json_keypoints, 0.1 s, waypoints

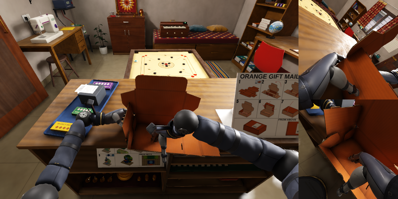R 435 -38 35, -30 12 -95, 91 33 -25, 96, tips 16 -13 123, 22 106 124, 4 105 126, -13 107 121, -28 104 102. L 558 76 64, -45 -88 -14, -89 44 11, 96, tips 15 11 123, 22 -106 124, 4 -107 126, -12 -107 122, -28 -103 103. Base. Head 0 40. Camera 133 0 555, 77 0 -64, 0 -100 0
{"right": {"points": [471.7, -52.2, 148.5, 382.6, -57.3, 49.5, 488.3, -19.4, 20.4], "thumb": [15.9, -12.7, 122.9], "index": [21.6, 105.7, 124.2], "middle": [3.8, 105.2, 125.6], "ring": [-12.9, 106.9, 121.5], "little": [-28.0, 104.4, 102.2]}, "left": {"points": [612.1, 181.5, 81.3, 506.0, 101.6, 70.3, 609.3, 50.3, 57.9], "thumb": [15.1, 11.4, 123.2], "index": [21.7, -106.0, 124.1], "middle": [3.7, -107.0, 125.6], "ring": [-12.3, -107.0, 122.0], "little": [-27.5, -102.8, 103.1]}, "base": [0.0, 0.0, 0.000], "head": [0.001, 0.698]}

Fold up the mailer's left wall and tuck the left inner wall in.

{"right": {"points": [480.4, -52.6, 138.0, 389.3, -76.0, 43.6, 484.1, -19.7, 9.0], "thumb": [15.3, -12.0, 123.3], "index": [22.1, 105.9, 124.7], "middle": [3.0, 117.7, 123.6], "ring": [-12.9, 106.9, 121.4], "little": [-28.2, 104.3, 102.2]}, "left": {"points": [604.0, 179.1, 79.7, 497.7, 99.6, 69.4, 600.0, 48.0, 56.7], "thumb": [16.9, 10.0, 123.7], "index": [20.7, -107.4, 123.3], "middle": [3.7, -106.7, 125.7], "ring": [-12.2, -106.9, 122.1], "little": [-27.8, -104.4, 102.8]}, "base": [-0.1, 0.0, 0.000], "head": [-0.009, 0.698]}
